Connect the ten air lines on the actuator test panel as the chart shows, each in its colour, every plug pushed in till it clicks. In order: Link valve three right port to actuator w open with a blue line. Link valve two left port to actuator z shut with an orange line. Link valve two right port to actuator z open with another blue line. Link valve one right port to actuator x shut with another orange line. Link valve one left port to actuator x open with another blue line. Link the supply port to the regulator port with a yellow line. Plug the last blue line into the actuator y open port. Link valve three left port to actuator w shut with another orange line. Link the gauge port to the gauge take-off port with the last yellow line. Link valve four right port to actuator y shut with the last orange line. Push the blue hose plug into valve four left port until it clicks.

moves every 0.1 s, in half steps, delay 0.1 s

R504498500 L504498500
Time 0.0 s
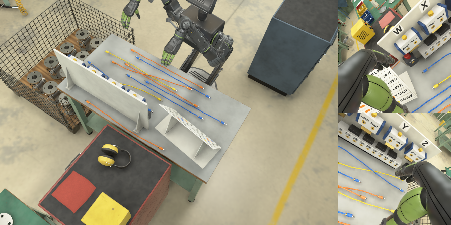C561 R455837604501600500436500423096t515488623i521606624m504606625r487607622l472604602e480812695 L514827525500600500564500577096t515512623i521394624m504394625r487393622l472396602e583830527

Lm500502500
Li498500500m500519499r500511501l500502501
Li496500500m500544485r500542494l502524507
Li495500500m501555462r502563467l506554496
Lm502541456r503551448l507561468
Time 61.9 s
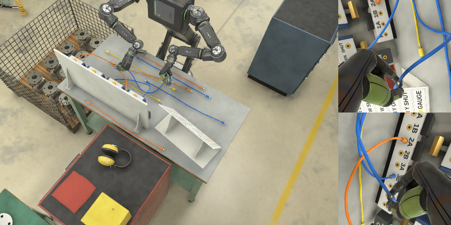C561 R427901559420560510509528404003t513533625i516557626m507545563r490543556l478542551e409832621 L512899527532564430594482528004t515467625i516442626m507455562r490457556l478458551e587838543

R442474501514468499500t501512497i502487496 L396500524504532494500t502487496i502513495
R442472505514470499500t501514496i502485495 L397502522504532494500t502484495i502514495
R444470505514470499500t501512496i502487495e471468552 L395502518502530494500t503482494i503516494
R444468507514468499500t501511497i502488496e473464557 L395504514502532494500t503480493i503518493
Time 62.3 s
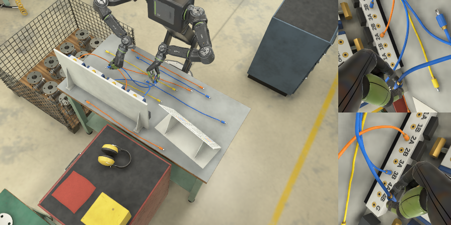C561 R414895557419559497531538413003t512533625i516557626m507545563r490543556l478542551e401825632 L489899532519565426597476504004t515467624i516443626m507455563r490457556l478458551e568836538

R445466509514468499500t501512496i502487495 L397508510504532494500t504479493i503520492
R447464511514470499500t501512497i502488496 L397510508504532494500
R449462513514470501500i502487496 L397512506504530494500
R451460513514468501500t501511497i502488496 L398514502504532494500i501521491e421496514
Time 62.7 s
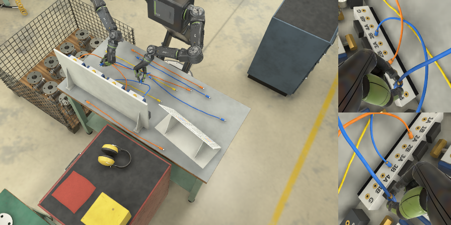C561 R402889558422561485550546427003t512533624i516557626m507545563r490543556l478542551e396818644 L465901533505566425594471481002t515466624i519442626m507455563r490457556l478458551e551836538

R453458513514468499500t502512497i502487496 L398516498504532494500e421492518
R453456511514470499500 L402520492504532494500
R455456509514470501500i502488496 L406526489504530494500
R460460502514472501500t502511497 L421526486502526496500t505480493
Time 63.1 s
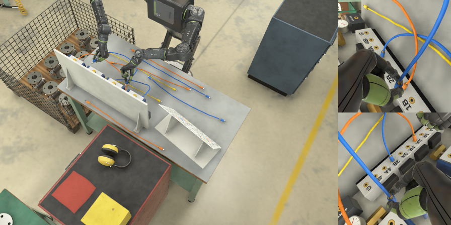C561 R391880560427563473565552445003t512533625i516557627m507545563r490543556l478542551e393813654 L442905533492569428585467459002t515466624i520442626m507455563r490457556l478458551e534835542

R464466494512476501500 L437526484502520498500
R477478489508484500500 L461520488502512500500
R489488489504492500500 L482514493
L496506498500502500500t505482493i499520491
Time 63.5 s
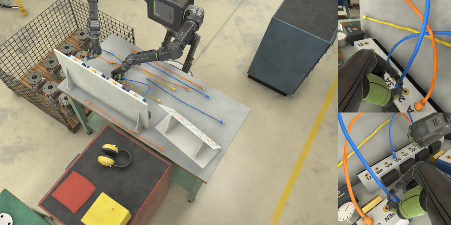C561 R383874559432565466573556461003t512533625i517557627m507545563r490543556l478542551e393813655 L427911530483570431577466447002t516466624i520442626m507455563r490457556l478458551e522838547

L502500500t505488496i498514494m500500499
Lt503491497i500510496
Li501509497
Lt497490497
